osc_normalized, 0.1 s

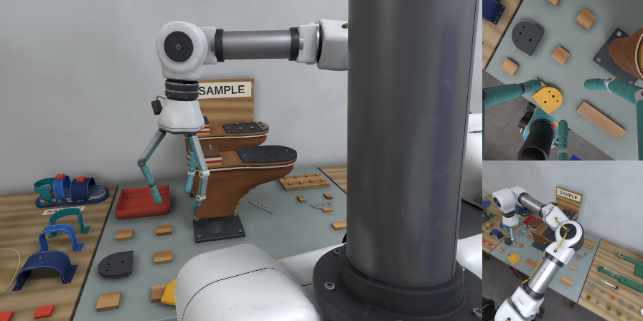R 507 51 178, 1 9 -100, -5 -99 -9, 71, tips 0 -41 199, 37 21 199, -36 21 199. Base. Camera -55 122 485, 87 -32 -38, -34 -94 0

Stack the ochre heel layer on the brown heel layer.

[-0.060, 0.016, -0.098, 0.024, 0.015, -0.173, 0.19, 0.000, 0.000, 0.000, 0.000, 0.000, 0.000, 0.000, 0.000, 0.000, 0.000, 0.000, 0.000]
